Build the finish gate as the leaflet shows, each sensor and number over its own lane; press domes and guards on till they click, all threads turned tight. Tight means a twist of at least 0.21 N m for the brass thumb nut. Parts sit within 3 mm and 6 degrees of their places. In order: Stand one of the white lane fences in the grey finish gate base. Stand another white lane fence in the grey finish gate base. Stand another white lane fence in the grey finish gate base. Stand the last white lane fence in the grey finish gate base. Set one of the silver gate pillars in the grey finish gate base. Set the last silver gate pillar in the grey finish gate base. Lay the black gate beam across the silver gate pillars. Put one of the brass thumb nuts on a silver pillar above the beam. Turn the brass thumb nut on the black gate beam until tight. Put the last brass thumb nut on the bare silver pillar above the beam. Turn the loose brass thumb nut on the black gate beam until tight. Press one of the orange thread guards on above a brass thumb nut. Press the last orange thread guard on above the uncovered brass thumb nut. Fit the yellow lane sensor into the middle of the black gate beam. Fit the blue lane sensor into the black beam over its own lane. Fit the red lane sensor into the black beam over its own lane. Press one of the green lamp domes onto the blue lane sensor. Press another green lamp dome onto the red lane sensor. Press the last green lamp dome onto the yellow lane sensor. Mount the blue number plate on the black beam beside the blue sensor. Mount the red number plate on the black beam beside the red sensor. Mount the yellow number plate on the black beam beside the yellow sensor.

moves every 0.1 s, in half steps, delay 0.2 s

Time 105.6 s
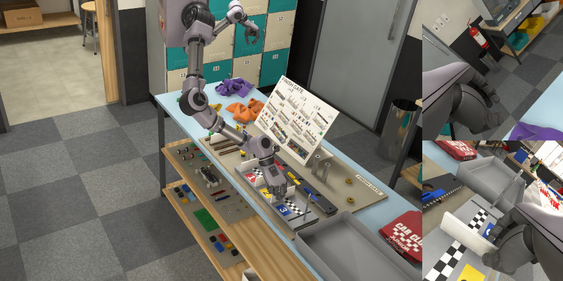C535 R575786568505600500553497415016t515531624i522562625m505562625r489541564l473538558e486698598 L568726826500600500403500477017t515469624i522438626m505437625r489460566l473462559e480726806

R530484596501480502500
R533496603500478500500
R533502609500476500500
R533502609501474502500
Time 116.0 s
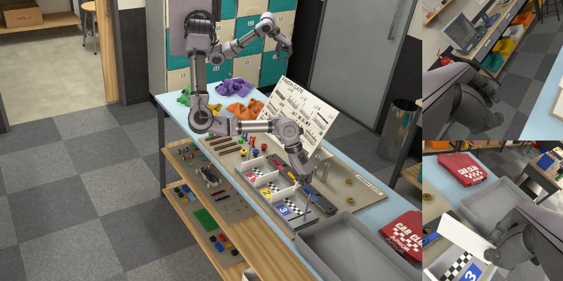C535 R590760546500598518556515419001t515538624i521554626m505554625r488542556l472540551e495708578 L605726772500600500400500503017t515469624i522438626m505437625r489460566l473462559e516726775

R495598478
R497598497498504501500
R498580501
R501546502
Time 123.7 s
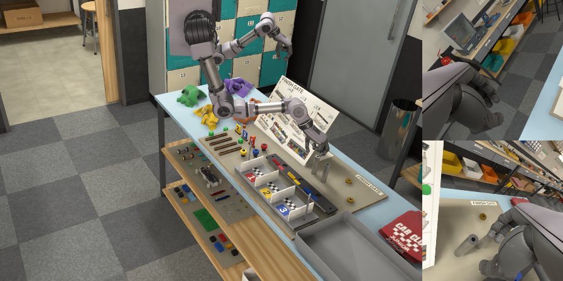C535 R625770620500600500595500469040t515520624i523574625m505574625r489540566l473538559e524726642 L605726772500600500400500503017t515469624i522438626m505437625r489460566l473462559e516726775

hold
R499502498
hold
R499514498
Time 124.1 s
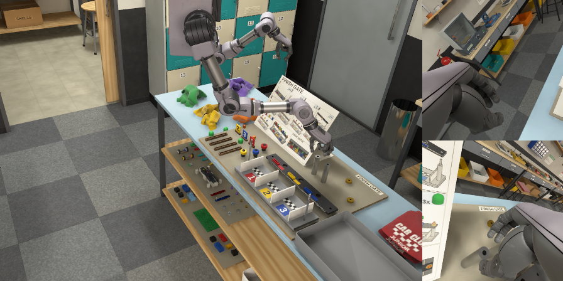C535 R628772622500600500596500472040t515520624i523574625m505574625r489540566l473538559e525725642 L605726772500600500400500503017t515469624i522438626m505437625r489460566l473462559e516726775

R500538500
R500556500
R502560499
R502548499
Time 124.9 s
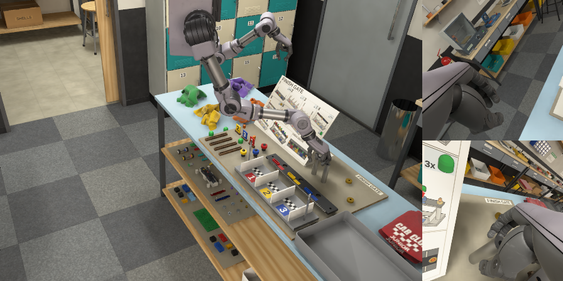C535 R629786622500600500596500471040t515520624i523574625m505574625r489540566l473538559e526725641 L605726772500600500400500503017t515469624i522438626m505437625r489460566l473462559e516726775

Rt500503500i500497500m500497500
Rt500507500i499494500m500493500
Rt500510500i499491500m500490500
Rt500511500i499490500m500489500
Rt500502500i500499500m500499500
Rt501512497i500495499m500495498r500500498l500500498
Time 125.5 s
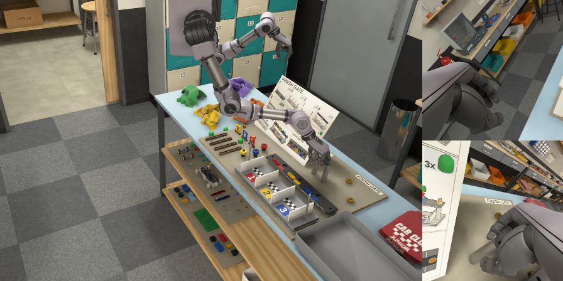C535 R629786622500600500596500471024t515527624i522567625m505566625r489540566l473538559e526725641 L605726772500600500400500503017t515469624i522438626m505437625r489460566l473462559e516726775

Rt502522491i499490496m500490495r500500497
Rt503528488i499485495m500486494r500500497l500500497
R500488500t503525489r500500497
R500466500t502518494i499489497m500488495r500500497l500500498
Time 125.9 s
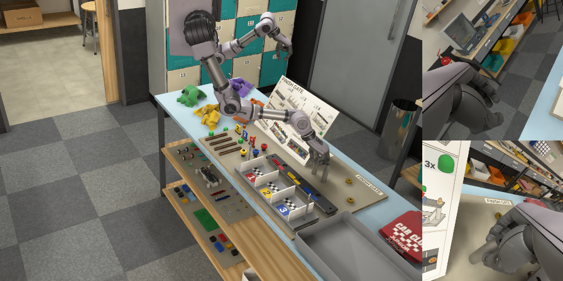C535 R628786622500600500596500471015t515533623i522563625m505564625r489540563l473538558e526725641 L605726772500600500400500503017t515469624i522438626m505437625r489460566l473462559e516726775

R500452500t502516495i499490498m500489496r500500497l500500498
R500448500i499490497r500501497l500500498
R500460500t502520492i499489496m500488495r500501497l500501498
R500482500t503524491i499489496m500487495l500501498
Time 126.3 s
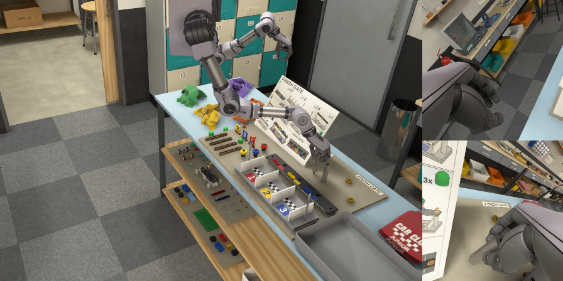C535 R628778622500600500596500471015t515533624i522563625m505563625r489540560l473538555e525725642 L605726772500600500400500503017t515469624i522438626m505437625r489460566l473462559e516726775

Rt504527489i499488496m500486494r500501498l500501498
Rl500501498
Rr500501499
R489492502500486500500t503526489i499487495r500501499l500501499
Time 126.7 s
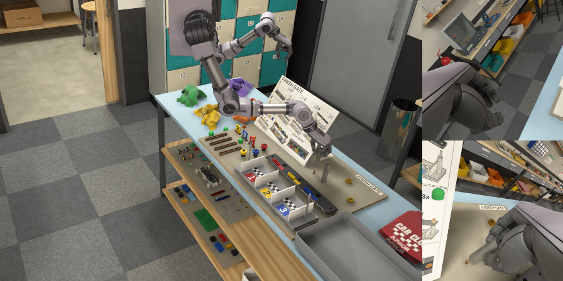C535 R628775622500600500596500471015t515533624i522562625m505563625r488542557l473539552e525725642 L605726772500600500400500503017t515469624i522438626m505437625r489460566l473462559e516726775

R463478506500462500500
R434464509499442498500
R417456514500434497500
R407452517502434499500
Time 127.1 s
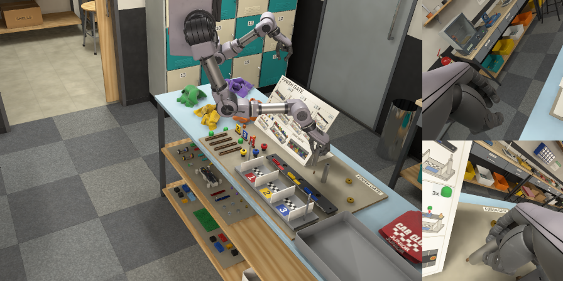C535 R623772623500600500599500490014t515533623i522562625m505563625r488543556l472540551e517728639 L605726772500600500400500503017t515469624i522438626m505437625r489460566l473462559e516726775

R399450518501432502500
R401452519501436502500
R399450518503436500500
R398450516503434500500
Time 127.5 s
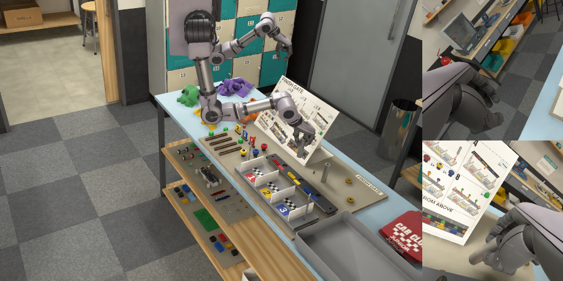C535 R603761626502600499593499537014t515533623i522562625m505563625r488543556l472540551e501731628 L605726772500600500400500503017t515469624i522438626m505437625r489460566l473462559e516726775

R401452511501432502500
R403454507501428502500
R406456501504426502500
R412458496504424502500
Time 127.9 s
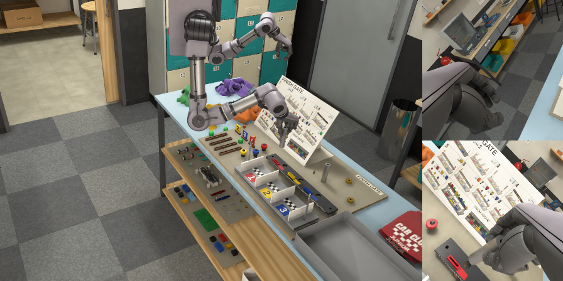C535 R579750630503600500559498581014t515533623i522562625m505563625r488543556l472540551e489727608 L605726772500600500400500503017t515469624i522438626m505437625r489460566l473462559e516726775

R418462494503424503500
R423464493503426503500
R424466491503428503500
R436484489501440502500
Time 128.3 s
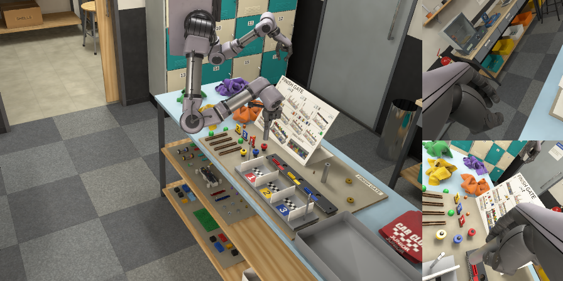C535 R563742629502600502514498599014t515533623i522562625m505563625r488543556l472540551e486713583 L605726772500600500400500503017t515469624i522438626m505437625r489460566l473462559e516726775

R465522493501466502500
R486536499503484503500
R496520501
hold
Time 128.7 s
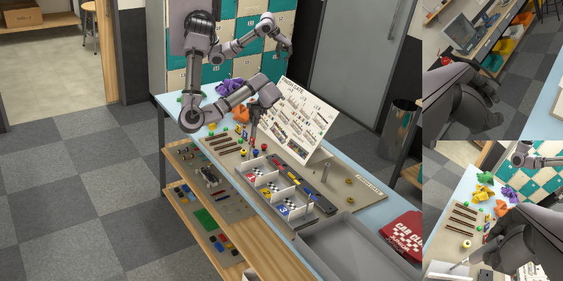C535 R552743628501600503478497598014t515533623i522562625m505563625r488543556l472540551e485711581 L605726772500600500400500503017t515469624i522438626m505437625r489460566l473462559e516726775

hold
hold
R500504500
R498508501
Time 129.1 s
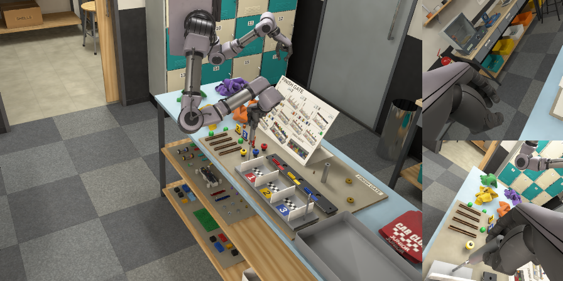C535 R552744628500600504477496597014t515533623i522562625m505563625r488543556l472540551e485711581 L605726772500600500400500503017t515469624i522438626m505437625r489460566l473462559e516726775

R497508503499500498500
R496506501
R498508501500500497500
R500512500
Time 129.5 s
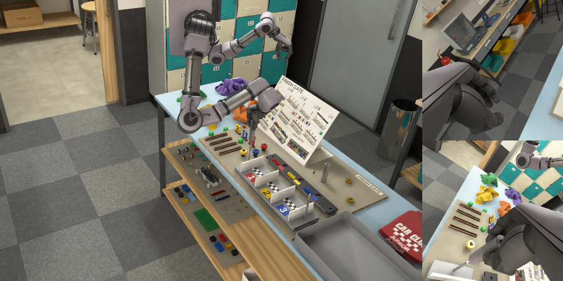C535 R551746628501600503477497597014t515533623i522562625m505563625r488543556l472540551e483713583 L605726772500600500400500503017t515469624i522438626m505437625r489460566l473462559e516726775

R500508500500500500500
hold
hold
R502532499
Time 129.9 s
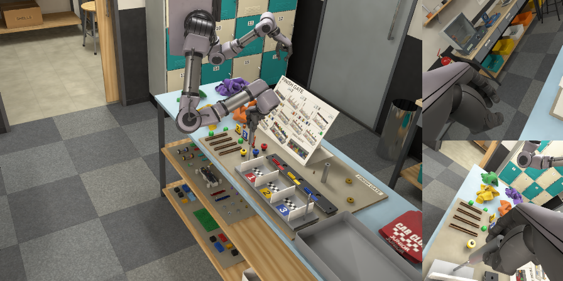C535 R551747628502600504477497597014t515533623i522562625m505563625r488543556l472540551e483714584 L605726772500600500400500503017t515469624i522438626m505437625r489460566l473462559e516726775

R500568500
R498590504
R500594500
R500596500
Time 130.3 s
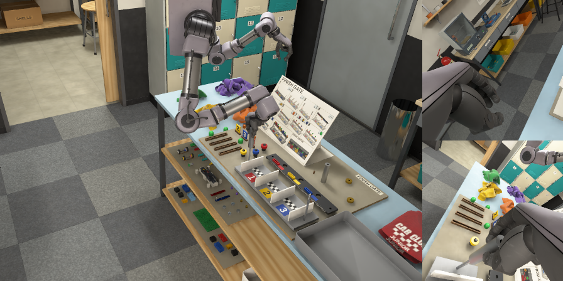C535 R551762628501600504477496597014t515533623i522562625m505563625r488543556l472540551e481720595 L605726772500600500400500503017t515469624i522438626m505437625r489460566l473462559e516726775

R498592501t504526490m500485493
R498572501
R500546500
R500522500
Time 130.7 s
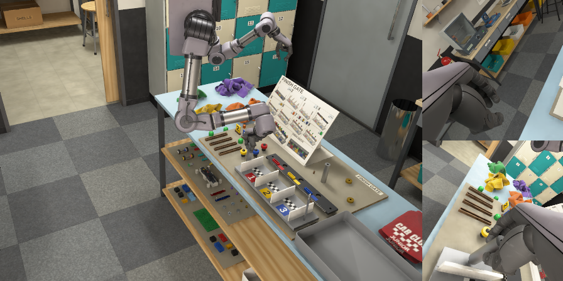C535 R552779628501600504477496597014t515532624i522561624m505562625r488543556l472540551e480726607 L605726772500600500400500503017t515469624i522438626m505437625r489460566l473462559e516726775

R500506500
hold
hold
Rt502514495i500494498m500493497
Rt499500500i500499500m500499500
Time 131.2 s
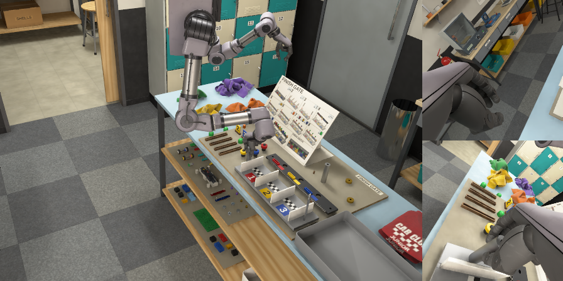C535 R552781628502600504477497597015t515532624i522562624m505562625r488543556l472540551e480727609 L605726772500600500400500503017t515469624i522438626m505437625r489460566l473462559e516726775

Rt500499500i500501500m500501500
hold
Rt500500499i500501500m500501500
Ri500501500m500501500
Rt500495500i500505500m500505500
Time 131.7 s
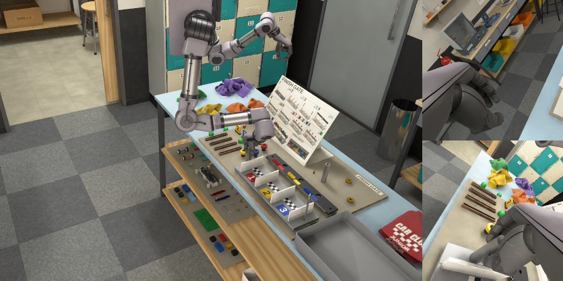C535 R551781628502600504477497597019t515530623i522564625m505565625r488543556l472540551e480727609 L605726772500600500400500503017t515469624i522438626m505437625r489460566l473462559e516726775

R500500500t500490501i501510501m500510500r500498505l500499504
Rt500489501i501510501r500497506l501498505
Rt500493500r500497507l501498506
Ri500502500r500500506l500499504
Rl500500503
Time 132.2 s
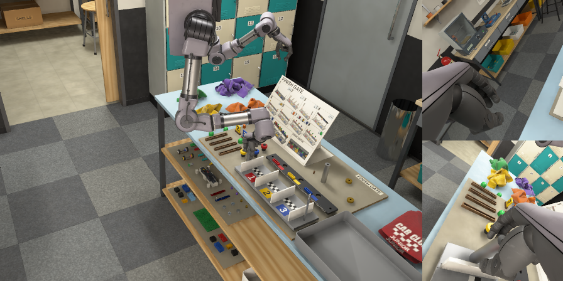C535 R551781628502600504477497597040t515520624i523574626m505574625r489540562l473538556e480727609 L605726772500600500400500503017t515469624i522438626m505437625r489460566l473462559e516726775

R500484500
R500454500r500500501l500500501
R499430498t500500501
R499420498
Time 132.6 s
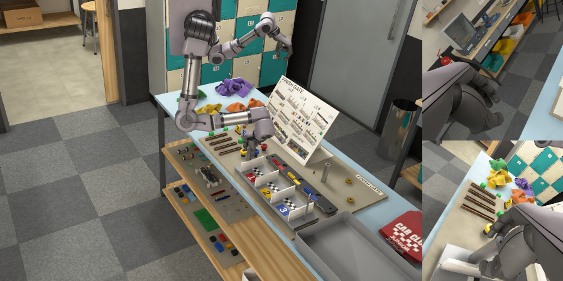C535 R551777628502600503477497597041t515519624i523574625m505575625r489540566l473538559e480726607 L605726772500600500400500503017t515469624i522438626m505437625r489460566l473462559e516726775

R516428497500508500500
R543446489500522500500
R574470481501538502500
R594496477501550502500
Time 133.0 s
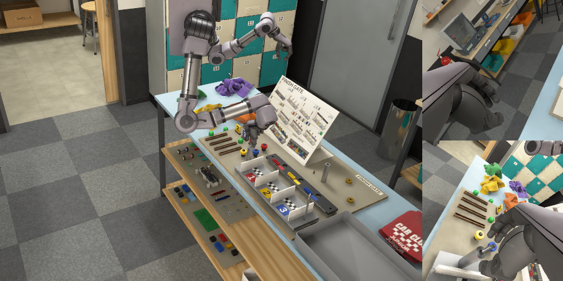C535 R557761626502600502488498599041t515519625i523574625m505575625r489540566l473538559e482722597 L605726772500600500400500503017t515469624i522438626m505437625r489460566l473462559e516726775

R605510475500556500500
R610514474497558500500
R613516472497562500500
R611516473499560498500
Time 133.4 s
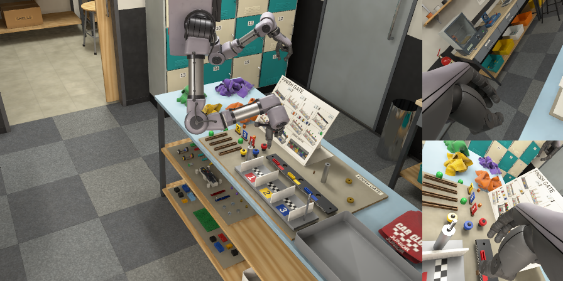C535 R577763622501600502524498597041t515519625i523574625m505575625r489540566l473538559e494723599 L605726772500600500400500503017t515469624i522438626m505437625r489460566l473462559e516726775

R613516472499560498500
R610514474497558500500
R610514474497560500500
R611514473497560500500
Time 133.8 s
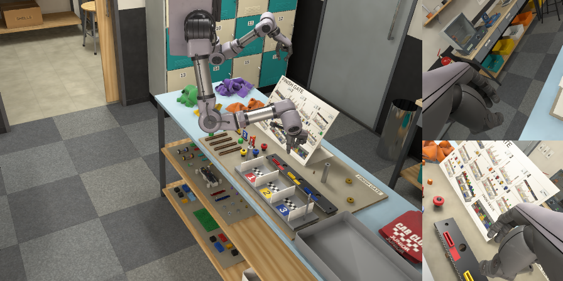C535 R601766616501600501563499578041t515519625i523574625m505575625r489540566l473538559e508725607 L605726772500600500400500503017t515469624i522438626m505437625r489460566l473462559e516726775

R610516474497560500500
R613516474497560500500
R600518478497552500500
R575524483496540498500
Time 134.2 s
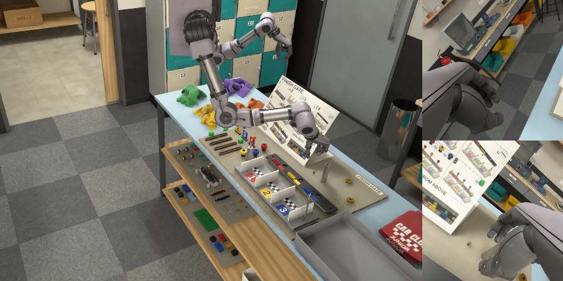C535 R625769610499600501591500542041t515519625i523574625m505575625r489540566l473538559e526722617 L605726772500600500400500503017t515469624i522438626m505437625r489460566l473462559e516726775

R546524489497526497500
R519512497499512498500
R503504500
hold
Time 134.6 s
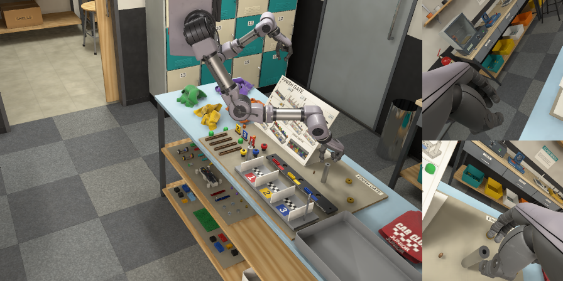C535 R636772607500600501597500523041t515519625i523574625m505575625r489540566l473538559e536718621 L605726772500600500400500503017t515469624i522438626m505437625r489460566l473462559e516726775

hold
hold
R500526500
R500552500
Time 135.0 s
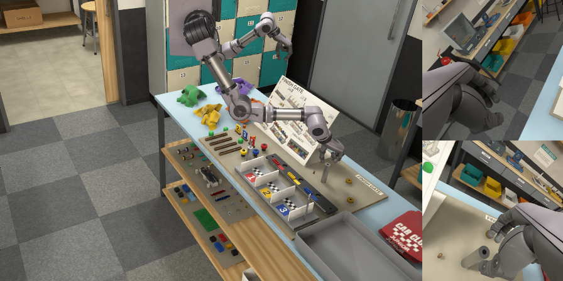C535 R636773607500600500597500523041t515519625i523574625m505575625r489540566l473538559e535719622 L605726772500600500400500503017t515469624i522438626m505437625r489460566l473462559e516726775

R500560500
R500554500499500498500
R501534502
hold
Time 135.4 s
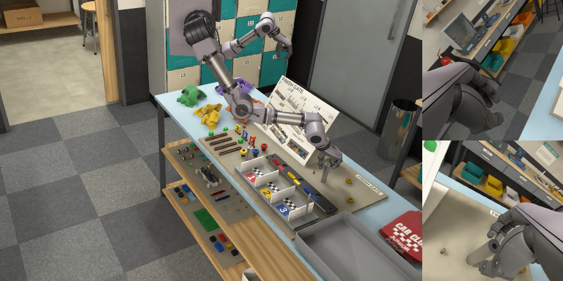C535 R636784607500600500597500523041t515519625i523574625m505575625r489540566l473538559e538717623 L605726772500600500400500503017t515469624i522438626m505437625r489460566l473462559e516726775

hold
hold
Rt500503500i500498500m500499500
Rt500506500i499494500m500495500
Rt500509500i499491500m500492500
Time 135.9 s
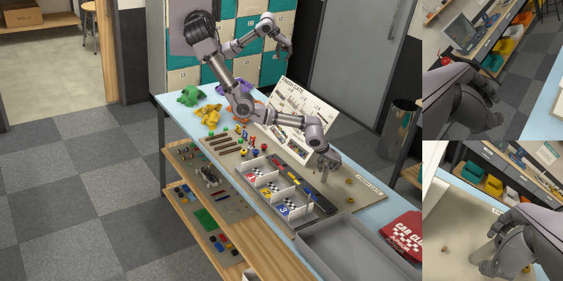C535 R636786608500600500597500523040t515519625i523574625m505575625r489540566l473538559e538717623 L605726772500600500400500503017t515469624i522438626m505437625r489460566l473462559e516726775

Rt500511500i499490500m500490500
Rt500505500i499494500m500490500
Rt500505500i500495500m500495500
Rt500502499i500498499m500501500
